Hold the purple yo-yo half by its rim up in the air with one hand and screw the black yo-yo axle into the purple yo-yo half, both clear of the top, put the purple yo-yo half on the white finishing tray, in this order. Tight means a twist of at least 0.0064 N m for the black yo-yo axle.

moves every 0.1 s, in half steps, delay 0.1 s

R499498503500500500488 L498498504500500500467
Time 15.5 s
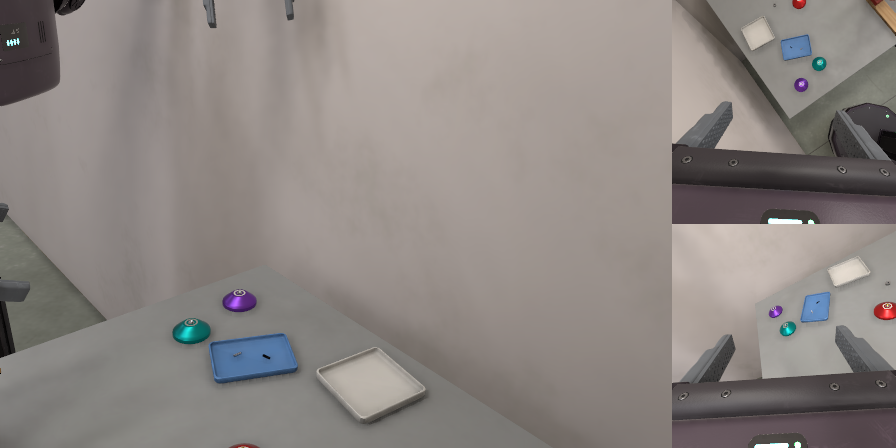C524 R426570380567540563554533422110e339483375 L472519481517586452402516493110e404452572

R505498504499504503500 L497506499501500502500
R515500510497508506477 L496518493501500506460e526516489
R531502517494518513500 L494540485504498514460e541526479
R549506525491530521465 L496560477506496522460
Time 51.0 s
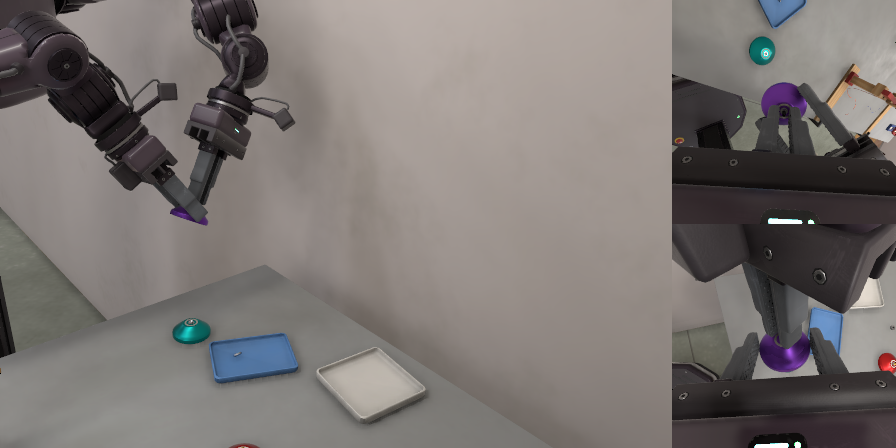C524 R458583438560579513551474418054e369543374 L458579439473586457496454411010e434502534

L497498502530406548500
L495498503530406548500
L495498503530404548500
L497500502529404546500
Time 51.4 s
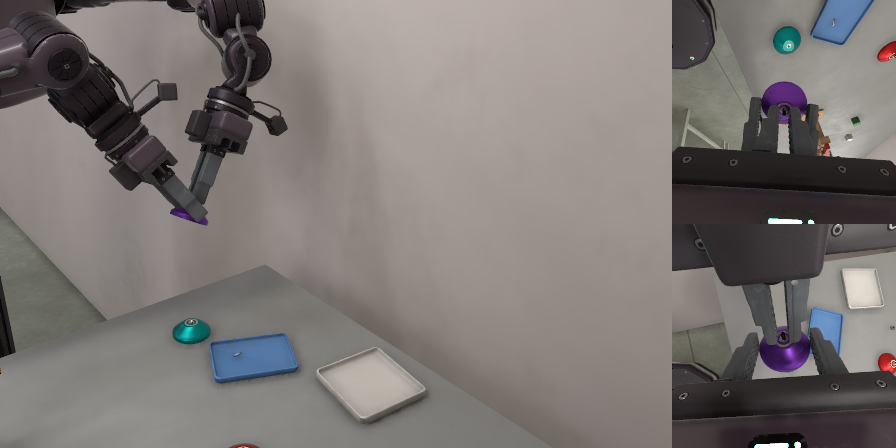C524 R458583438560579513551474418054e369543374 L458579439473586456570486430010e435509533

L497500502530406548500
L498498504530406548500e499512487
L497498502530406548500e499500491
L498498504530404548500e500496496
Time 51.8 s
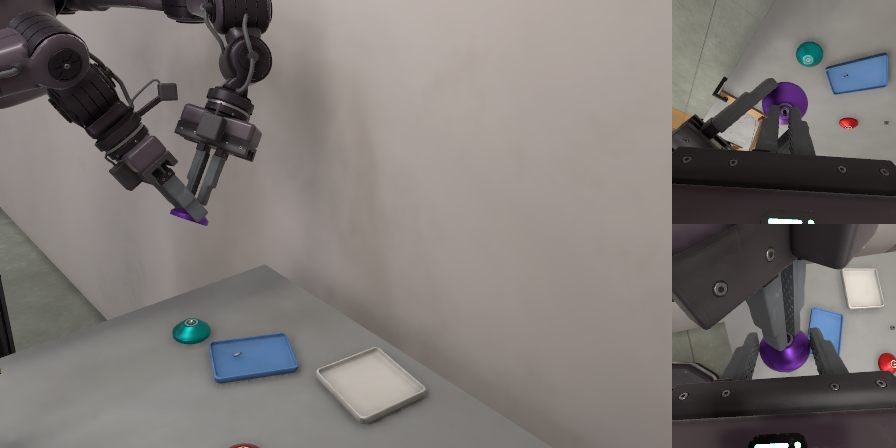C524 R458583438560579513551474418054e369543374 L458579439473586456596528495010e435513532

L497498502530404548500e500498493
L498498504530404548500e499496494
L497498502530404548500
L498498504530404548500e497506490
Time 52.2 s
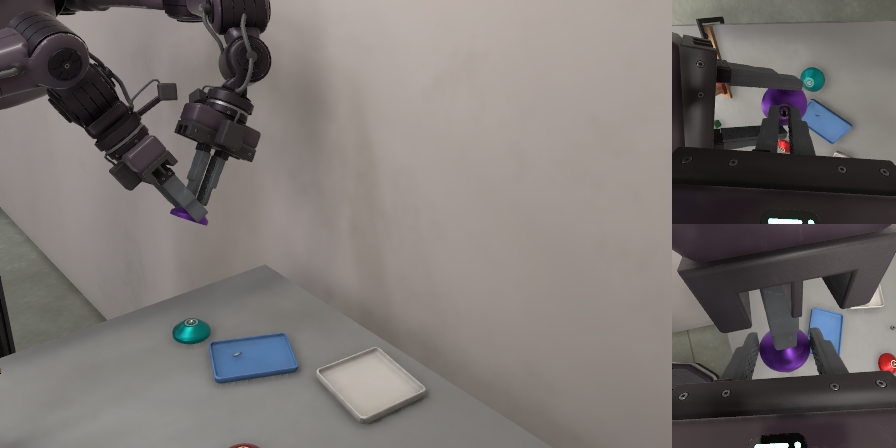C524 R459583439560579513551474418054e369543374 L458579439474586456557550564010e435513532

L495500503526412545497
L498498504516444528500
hold
hold
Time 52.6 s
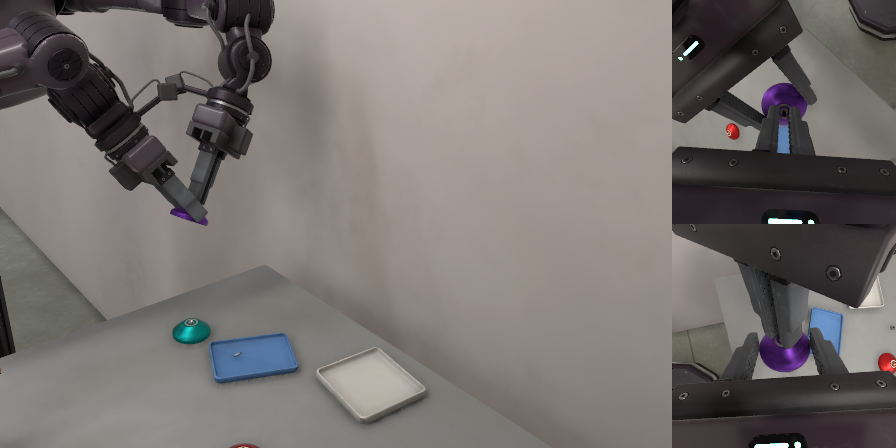C524 R458583438560579513551474418054e369543374 L458579439474586456513548587005e435515532

L495498503500500500497
hold
hold
hold
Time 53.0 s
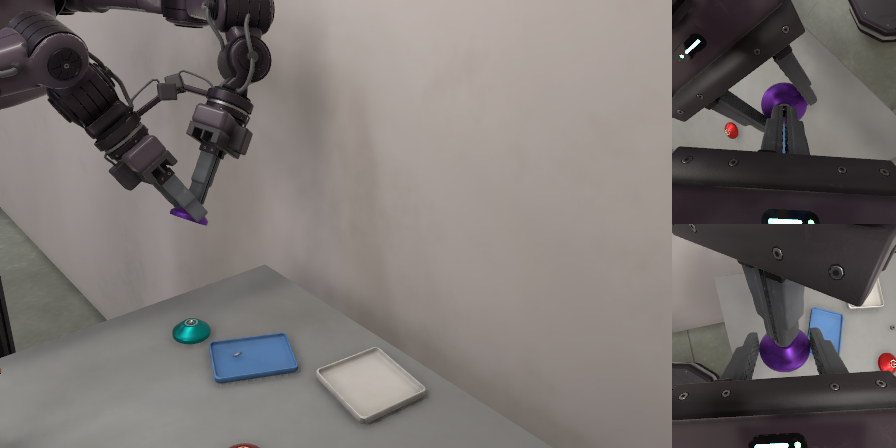C524 R458583438560579513551474418054e369543374 L458579439474586456513548587003e435515532

L497498502488542479500e500482496
Re500500500 L497498502474582459504
L497496502470596452500
L497496502469596451500
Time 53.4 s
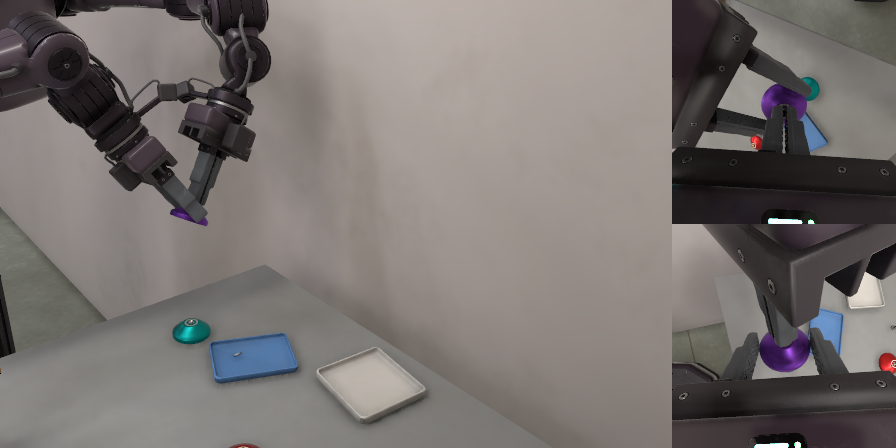C524 R459583438560579513551474418054e370543374 L458578439473586456554551567003e435512533

L495502503469596451500
L498498504470596452500
L499498503470594452500
L497498502470594452500
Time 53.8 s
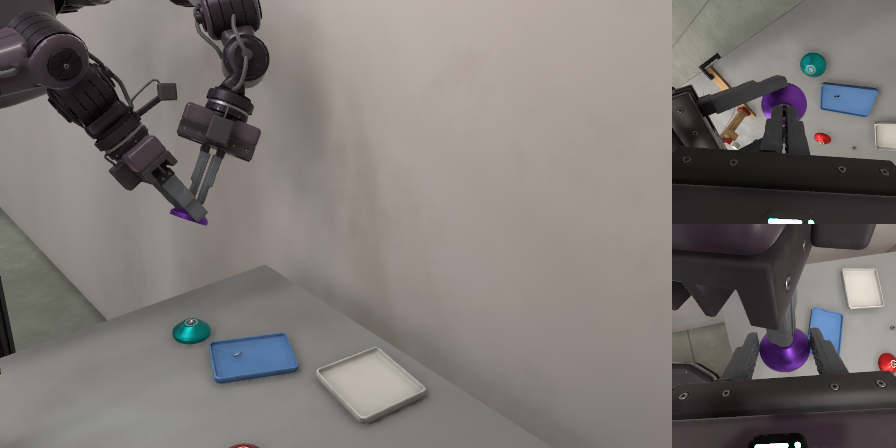C524 R458583438560579513551474418054e369542374 L458579439473586456596525489003e435504534

L497498502470596452500
L497498502470596452500
L498498504470594452500
L498498504469594451500
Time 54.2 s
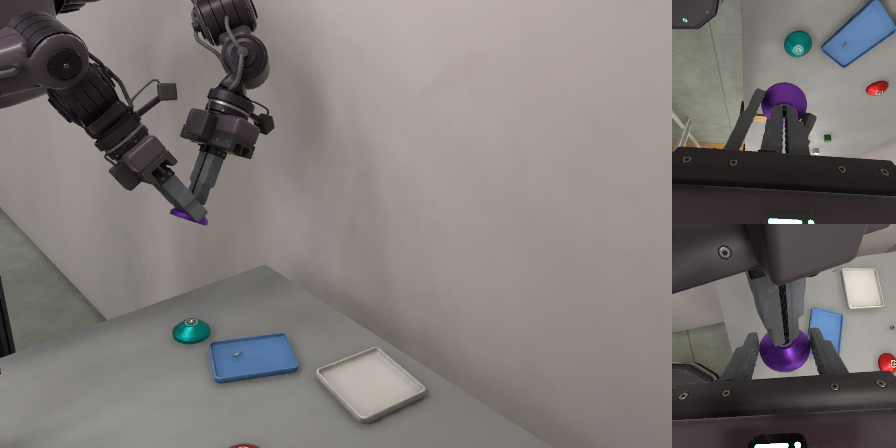C524 R458583438560579513551474418054e369542374 L458579439473586456565483426003e433497534

L498498504469596451500
L499498503472596451500
L498500501472594451500e485474481
L497500502470594452500
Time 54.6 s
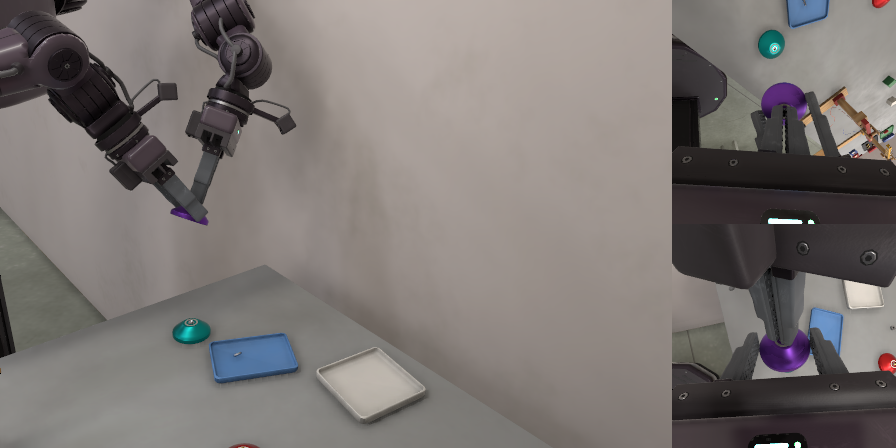C524 R459583438560579513551474418054e369543374 L458579439473586457489453413003e431491532

L498498504470596452500e496496493
L498498504470596452500e502508496
L499500503470594452500e502508496
L499500503470596452500e501506497
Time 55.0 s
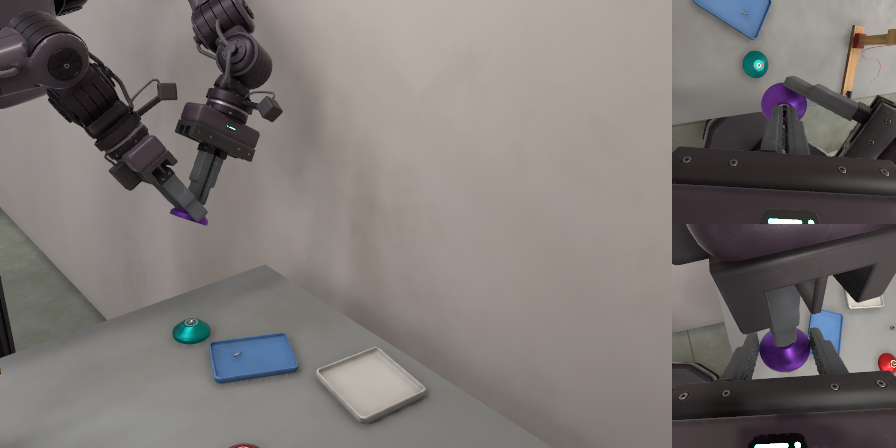C524 R459583439560579513551474418054e369543374 L458579439473586457421455459003e430490532

L498498504470596452500e500504496
L497498502474590455510e501508497
L498498504484554472507
L499498503492518491500
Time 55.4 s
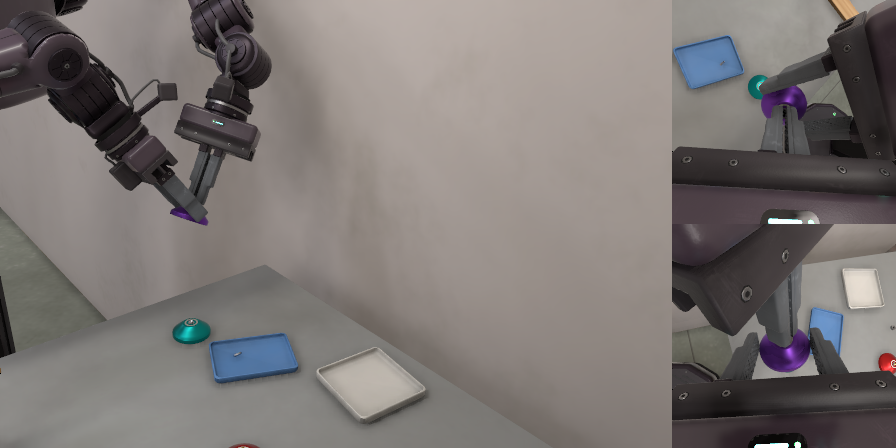C524 R458583438560579513551474418054e369543374 L458579439474586457404481520003e430490532

hold
hold
hold
L497498502504494502500
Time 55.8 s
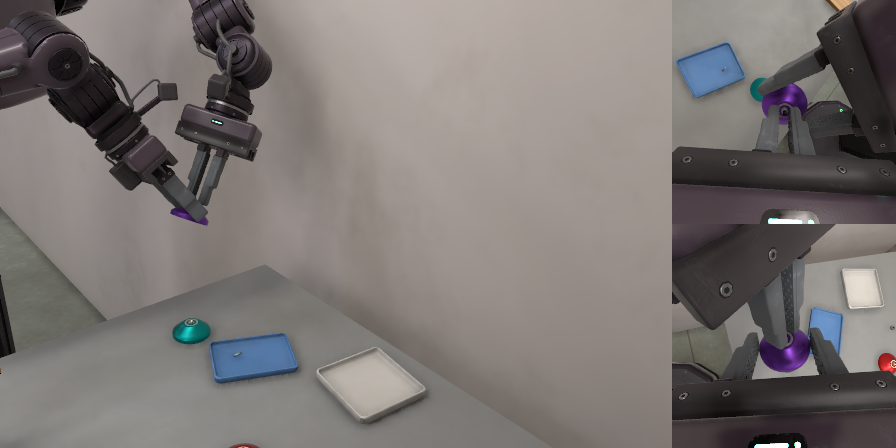C524 R459583438560579513551474418054e369543374 L458579440474586456404482521010e431490532

L497498502514460520500
L497498502522422538500
L498498504527406547500
L498498504530404548500
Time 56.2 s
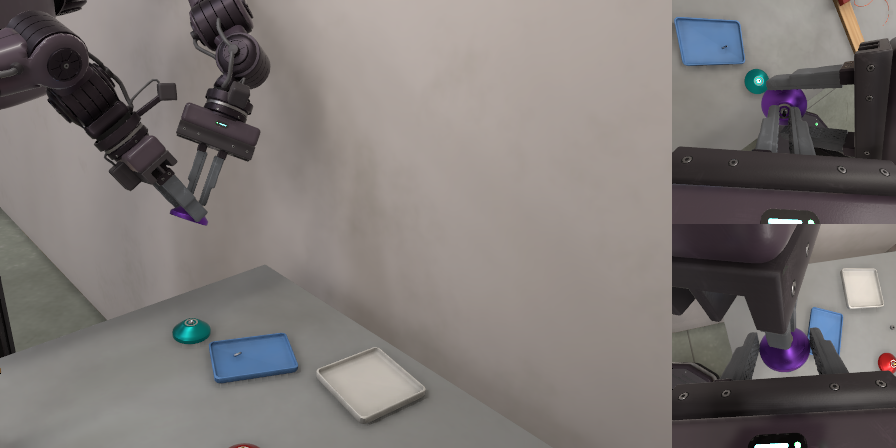C524 R458583438560579513551474418054e369543374 L458579440474586456414459471010e432494533

L497498502530404548500
L497498502530406548500
L497498502530406548500
L497498502530404548500
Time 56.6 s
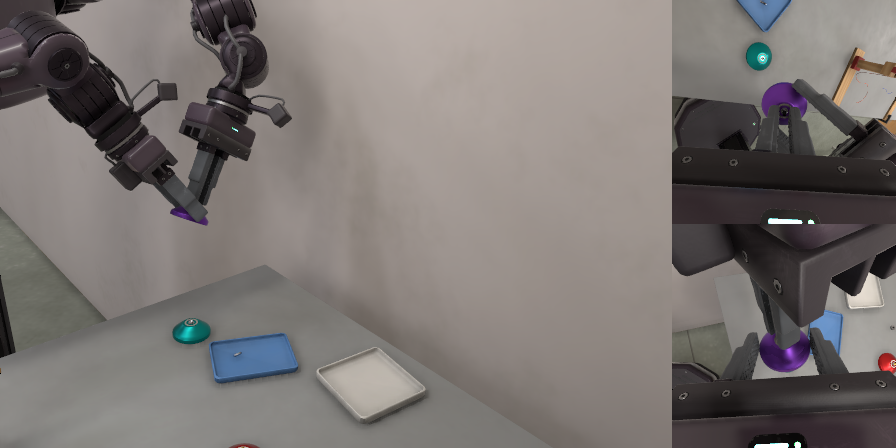C524 R458583438560579513551474418054e369543374 L458579439473586457475450417010e434501533

L497498502530404548500
L497498502530406548500
L495500503530406548500
L495500503530404548500
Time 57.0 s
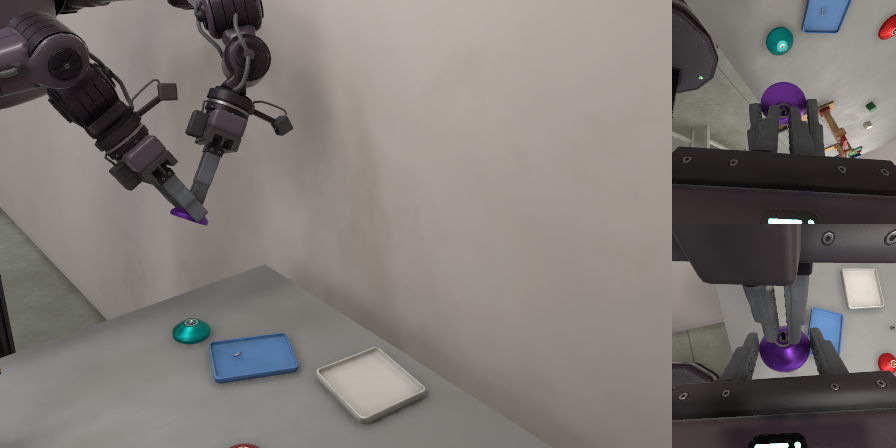C524 R458583438560579513551474418054e369543374 L458579439473586457554476419010e435508532

L497498502530404548500
L498498504530404548500e496520489
L498498504530406548500e499508491
Re500500500 L498498504529406546500e498502497
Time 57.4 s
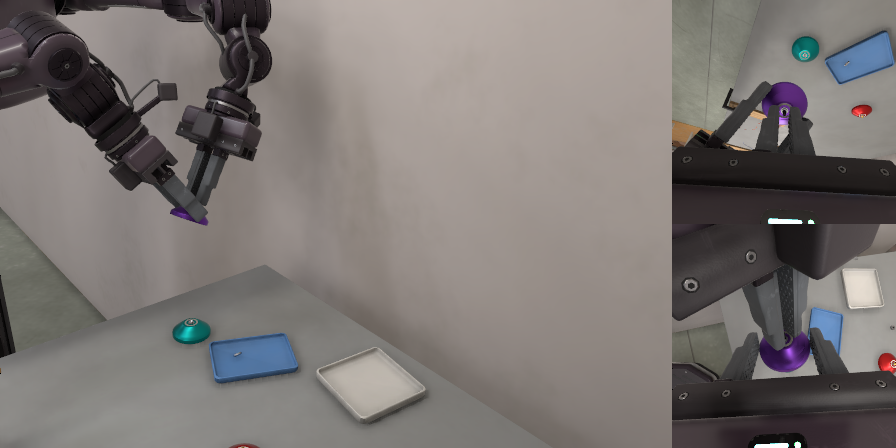C524 R458583438560579513551474418054e370543374 L458579439473586456595518476010e435513532

L497498502529404546500e501500497
L495498503530404548500e500498493
L495500503530404548500e498502492
L497498502528404549500e499504494
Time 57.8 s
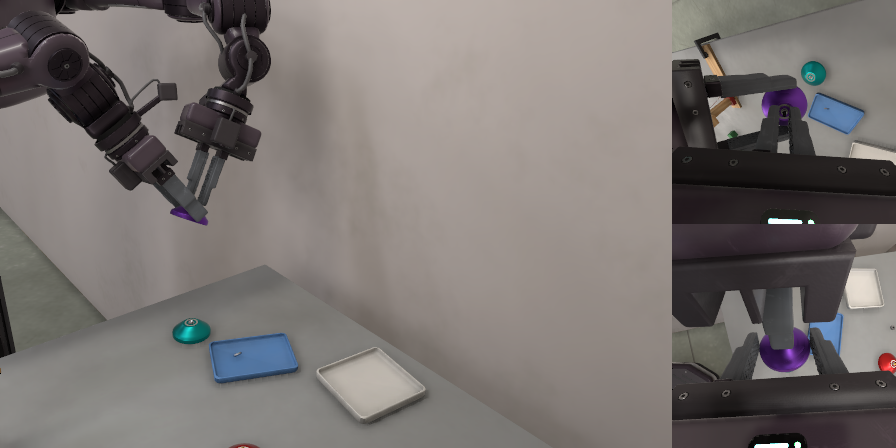C524 R458583439560579513551474418054e369542374 L458579439474586456579545541010e435513533

L498498504528404549500e499504494
L498498504528410544497
L497498502518446527500
L497500502506482510500
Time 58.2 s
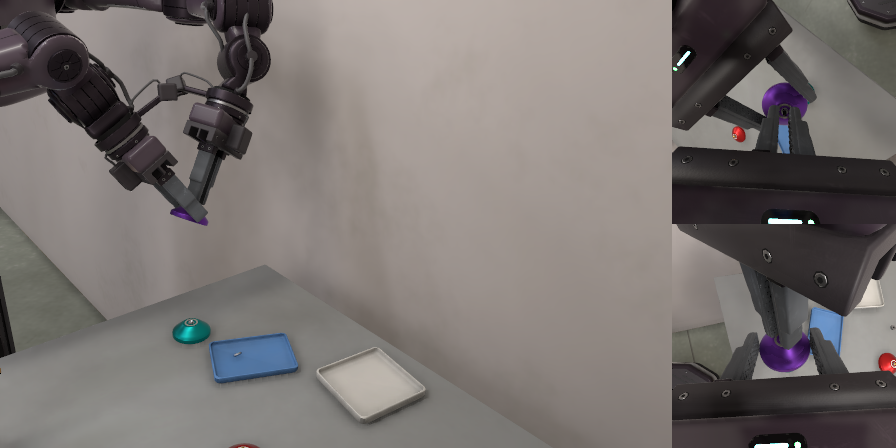C524 R458583439560579513551474418054e369542374 L458579439474586456515548586010e435515532

hold
L496498505500500500497
hold
hold
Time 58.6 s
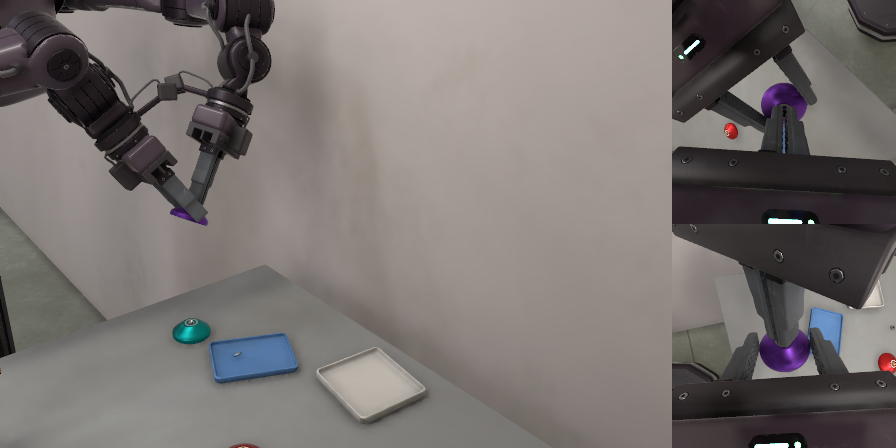C524 R458583439560579513551474418054e369542374 L458579439474586456513548587003e434515532

L497498502
hold
L497498502497500499504
hold
L498498504500500500500
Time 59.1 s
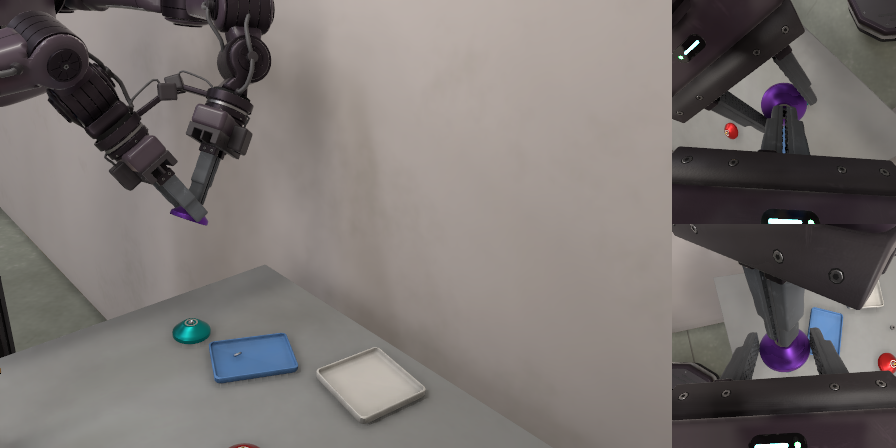C524 R458583438560579513551474418054e369542374 L458579439474586456513549586003e435515532

hold
L497498502
hold
hold
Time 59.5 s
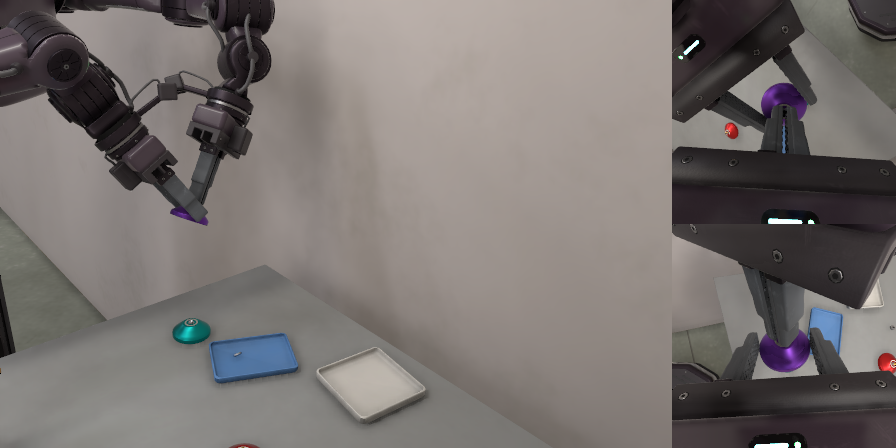C524 R458583438560579513551474418054e369542374 L458579439474586456513548587003e435515532

L498498504486540480500
L498498504474582459500e503476501
L497498502470594452500
L497498502470594452500
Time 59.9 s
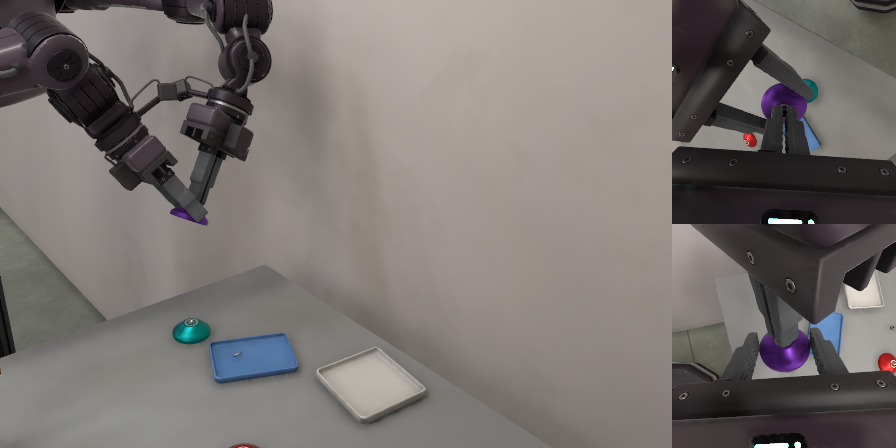C524 R459583439560579513551474418054e369543374 L458579439474586456554551567003e435511533

L497498502470596452500
L497498502470596452500e499466498
L497498502469594451500
L498498504469596451500
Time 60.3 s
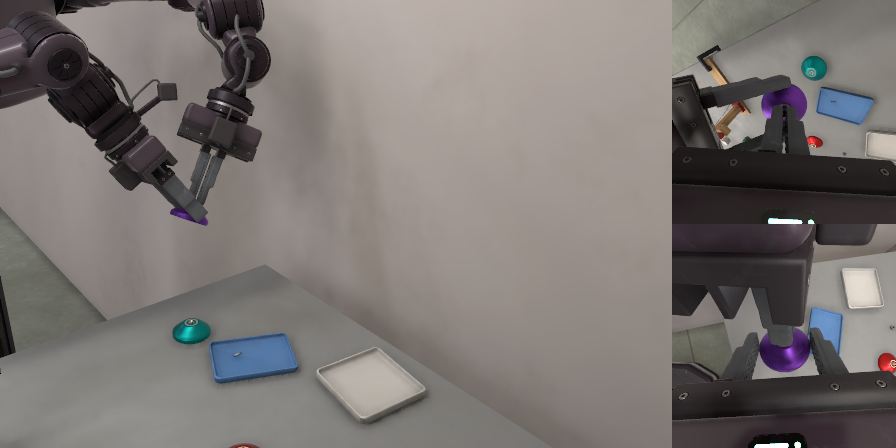C524 R458583438560579513551474418054e369542374 L458579439473586456596530499003e435504534

L498498504470596452500
L497498502472594451500
L497498502472594451500
L497498502469596451500
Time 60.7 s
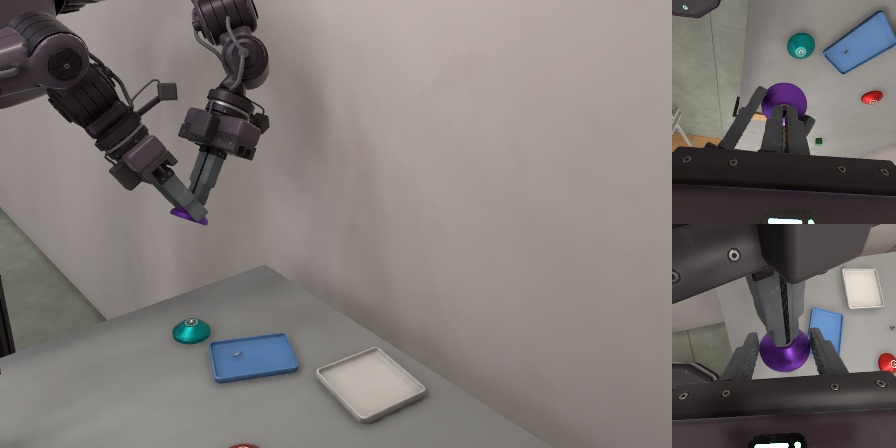C524 R458583438560579513551474418054e369543374 L458579439473586457572488432003e433498534

L498498504470596452500
L498498504470594452500
L499500503470594452500e487474485
L499498503470596452500e489482485
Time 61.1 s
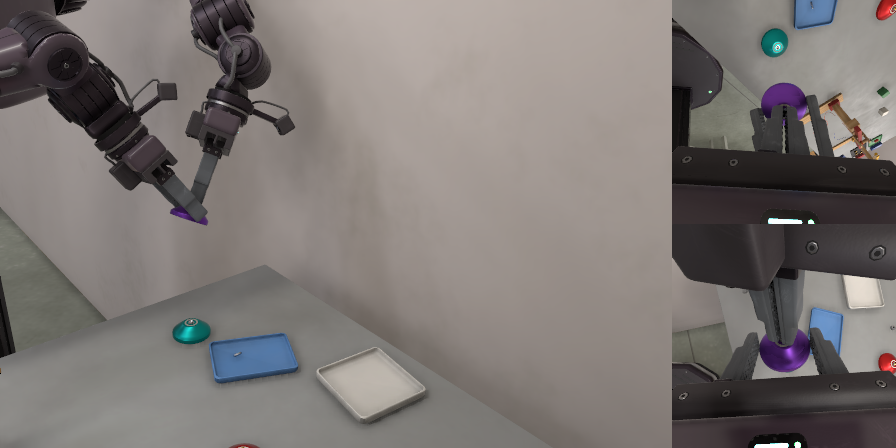C524 R458583439560579513551474418054e369543374 L458579439473586456499454411003e431491532

L498498504470596452500e497498490
L498498504470594452500e500504496
L498500504470594452500e500504496
L499498503470596452500e501506497
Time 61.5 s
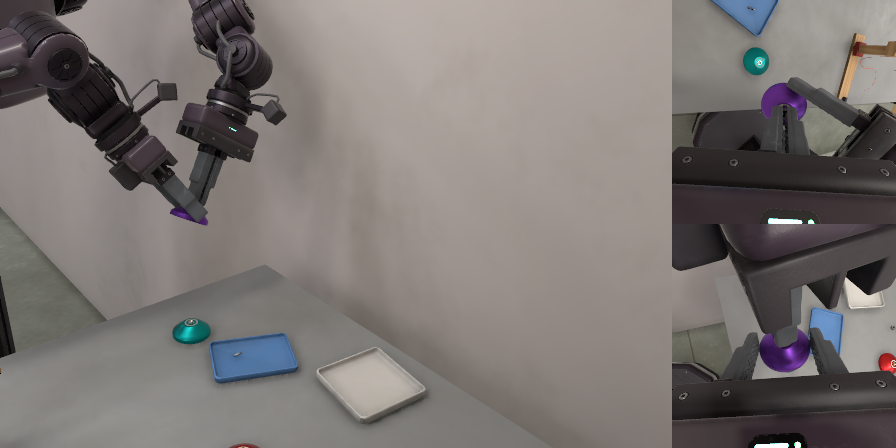C524 R458583439560579513551474418054e369543374 L458579439473586457427452451003e430490532

L499498503472596451500e499504494
L498500504474588455510e499502494
L498498504483556471507
hold
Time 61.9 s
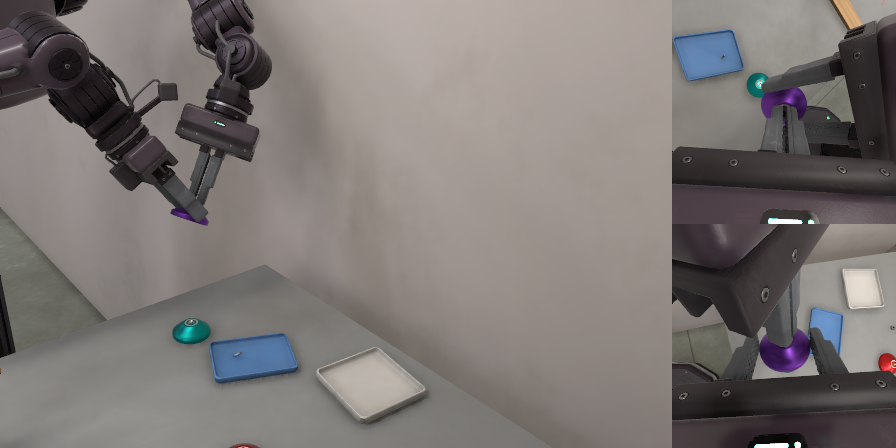C524 R459583439560579513551474418054e369543374 L458579439474586457404477513003e430490531

hold
L498498501502492503500
L498498501512460521500
L497498502523424540500
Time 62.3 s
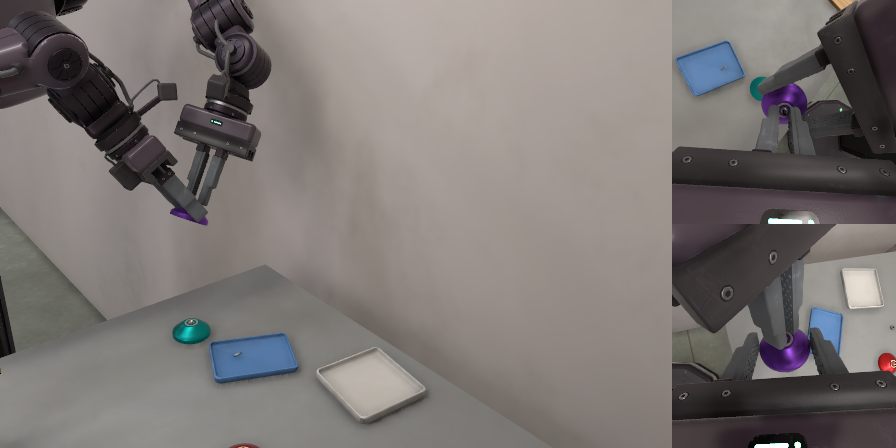C524 R458583438560579513551474418054e369543374 L458579439474586457403478515010e431490532

L497498502527406547500
L498498504529404546500
L498498504530406548500
L497498502530404548500
